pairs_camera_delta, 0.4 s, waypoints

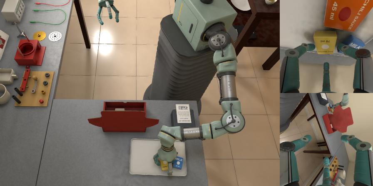R -175 -430 1316, 22 97 2, -73 18 -66, 89, tips 0 -53 147, 45 26 147, -45 26 147. L 139 376 1162, 5 79 61, 75 -44 50, 69, tips 0 43 146, 37 -21 146, -37 -21 146. Base. Camera 1236, 4 -47 -88

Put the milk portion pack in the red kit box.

R: position x=+0 y=+0 z=+0 grip=+1 thumb thumb_x=+0 thumb_y=+0 thumb_z=+0 index index_x=+0 index_y=+0 index_z=+0 middle middle_x=+0 middle_y=+0 middle_z=+0 | L: position x=+0 y=+1 z=+3 rotation rx=-0.1 ry=+0.0 rz=+0.1 grip=-8 thumb thumb_x=+0 thumb_y=-7 thumb_z=+0 index index_x=-6 index_y=+3 index_z=+0 middle middle_x=+6 middle_y=+4 middle_z=+0 | base forward=+0 left=+0 turn_left=+0.0
